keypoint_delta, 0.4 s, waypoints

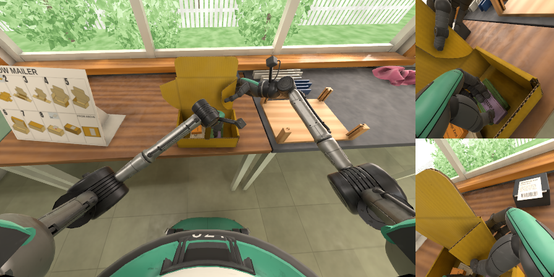R 75 363 484, -87 47 -13, -10 9 99, 48, tips 16 10 124, 21 73 125, 4 73 125, -13 74 121, -27 77 109. L 42 471 374, 0 100 -1, -32 -1 -95, 21, tips 15 -30 124, 21 -66 125, 4 -65 125, -12 -65 122, -27 -68 110. Base. Head 0 48. Camera 1296, 0 81 58, 100 0 0

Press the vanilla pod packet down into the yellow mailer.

R500502503499501508501500491t500501500i500492500m499492500r500495500l500495500 L500517503493497484498501501t500501501i501488502m500496502r500499500l500500500 B500500500 E500500
